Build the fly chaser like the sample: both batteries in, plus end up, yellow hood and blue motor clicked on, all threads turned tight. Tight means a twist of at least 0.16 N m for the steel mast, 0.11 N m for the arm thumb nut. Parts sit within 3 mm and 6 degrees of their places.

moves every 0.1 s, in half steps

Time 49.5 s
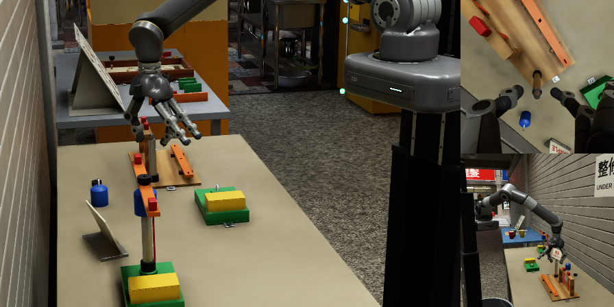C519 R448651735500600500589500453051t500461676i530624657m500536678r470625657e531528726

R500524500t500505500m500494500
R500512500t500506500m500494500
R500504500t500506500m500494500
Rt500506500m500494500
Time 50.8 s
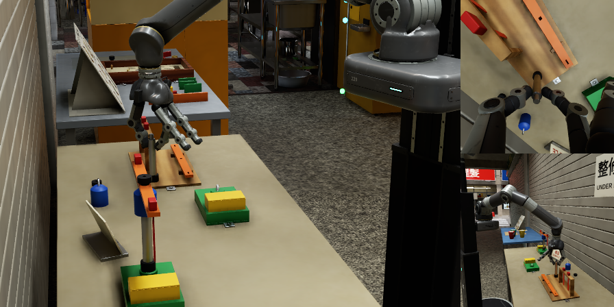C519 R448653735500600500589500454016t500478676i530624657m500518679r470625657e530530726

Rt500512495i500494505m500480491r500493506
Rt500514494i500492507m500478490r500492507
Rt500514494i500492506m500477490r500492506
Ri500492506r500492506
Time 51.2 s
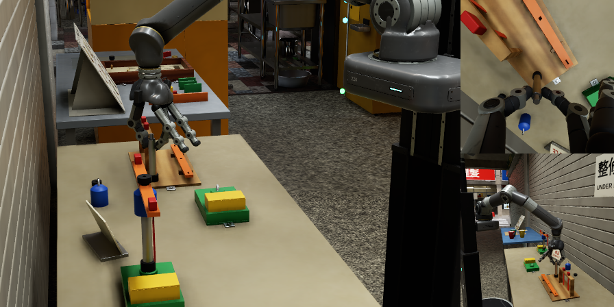C519 R448653735500600500589500454014t500479675i530619662m500517678r470618663e530530726

R500496500t500514495i500492506r500492506
R500480500i500492505r500492505
R503460497i500492505r500492505e513476503
R519446484r500496503e526456505
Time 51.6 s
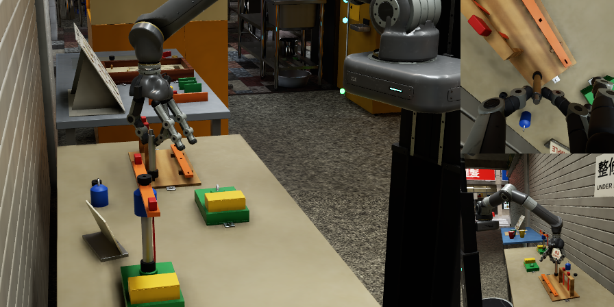C519 R448649735500600500589500453014t500480675i530607671m500517678r470607671e532527726

R540440465i500494504r500494503
R557450449i500494503r500496502
R568466436r500501499
R574480433
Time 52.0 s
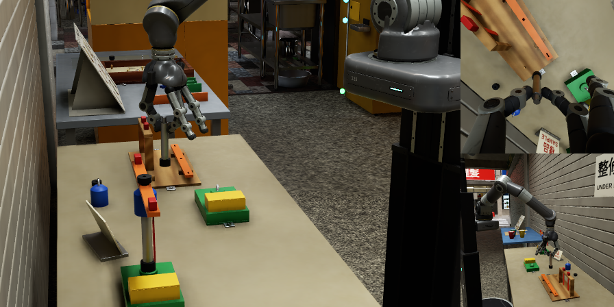C519 R459639724499600501589501454014t500480675i530600674m500517678r470598676e540512725

R576484433i500497501
R576484433i500496501e538450488
R573484431e536454486
R574486433
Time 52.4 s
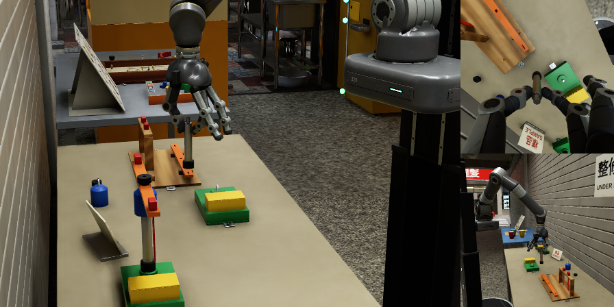C519 R476635710499600501588501453014t500480675i530595676m500517678r470603674e549499722

R572488435
R565502441
R553514452
R533524471
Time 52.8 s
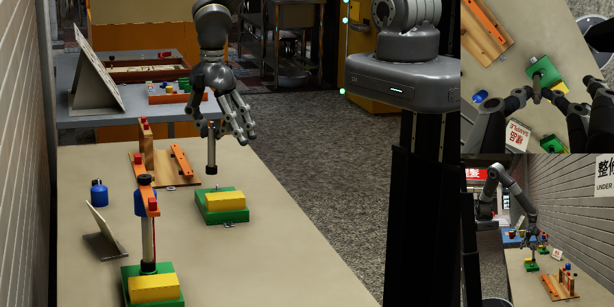C519 R490635697499600501588501453014t500480675i530595676m500517678r470603674e552491716

R514528487
R503518495
hold
R500498500
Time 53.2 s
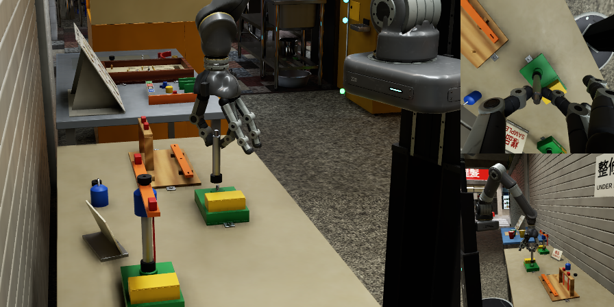C519 R492639695500600500588500453014t500480675i530595676m500517678r470603674e550493716

hold
R500500500
R502504500
R505506497
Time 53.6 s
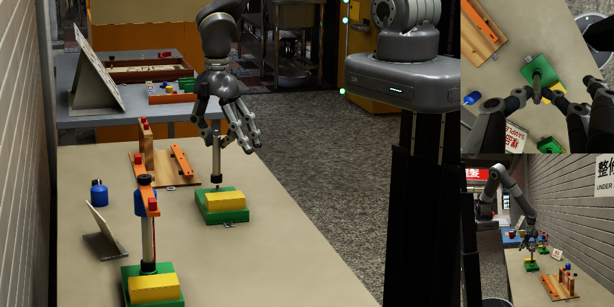C519 R492640695500600500588500453014t500480675i530595676m500517678r470603674e550493716

R505508497
R502508500
R500508500
R500508500
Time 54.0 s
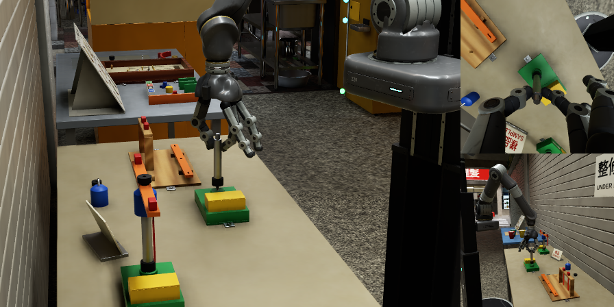C519 R493642694500600500589500453014t500480675i530595676m500517678r470603674e549494716

R500510500
R498510500
R498508500
hold
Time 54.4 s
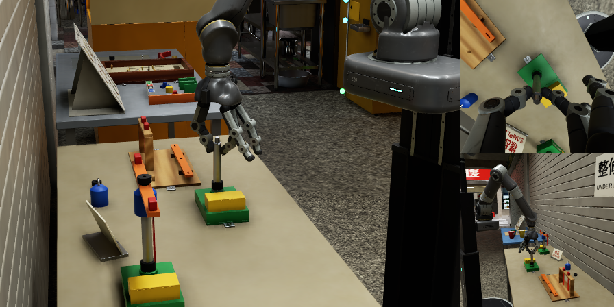C519 R492644695500600500589500453014t500479676i530595676m500516678r470603674e547495717

hold
hold
R502500498500544500500t500517493m500474488r500506496e487488478
R500500498500588500500t500526488i500501500m500462479
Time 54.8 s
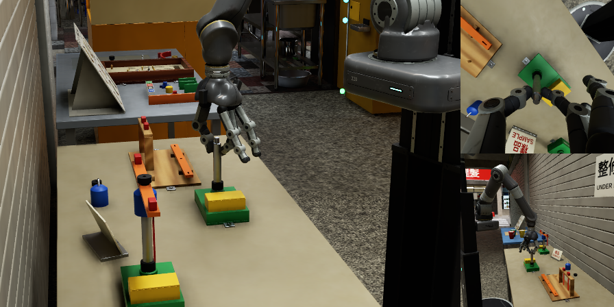C519 R492644695500600500575500434013t500479676i530595676m500516678r470603673e546494715

R500500498500602500500t500527487m500460477
R502500500498604500500t500527487i500500501
R502500500498606500500i500499501m500460477r500504497
R502500500500608500500
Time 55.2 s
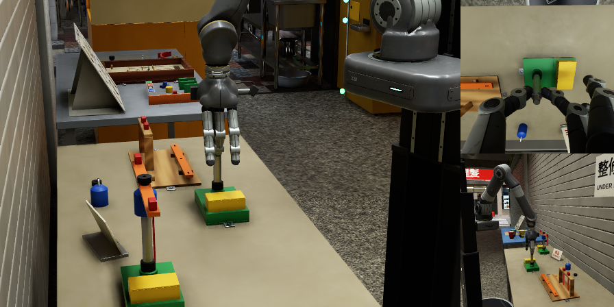C519 R492644695499600500504500400013t500480675i530596676m500516678r470603673e543491708

R502500500500608500500
R502498500500606498500
R502498500500606498500
R502500500500606500500
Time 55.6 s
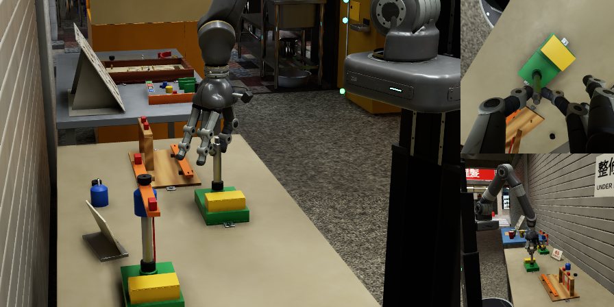C519 R492644695500600500430500429013t500480675i530596676m500516678r470602674e539488700

R504500499500606500500
R504498499500606500500
R503498497498606500500
R503498497498608500500
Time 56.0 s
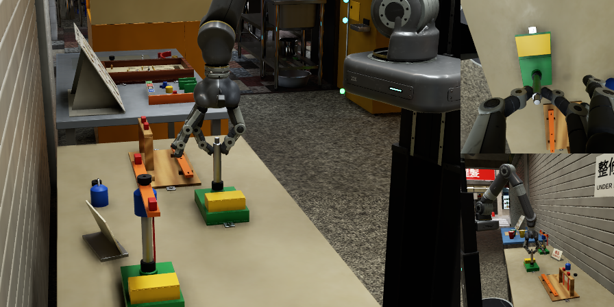C519 R492644695499600500400499503013t500480675i530596676m500516678r470602674e536486691

R503498497500606498500
R503498497500606498500
R503498497500606500500e489498470
R503498497498606500500
